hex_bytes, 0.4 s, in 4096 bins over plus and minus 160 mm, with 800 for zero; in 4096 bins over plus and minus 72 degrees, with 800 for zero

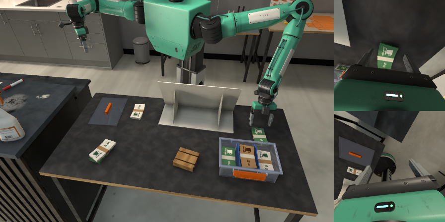R -519 570 1316, -1 100 1, -45 -1 89, 110. L 480 840 892, -2 98 -22, 100 1 -6, 86. Base. Camera 893, -2 64 77, 100 2 0

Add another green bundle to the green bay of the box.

7FF7FB7FF80080080000086B7E398E80180280F384800800800
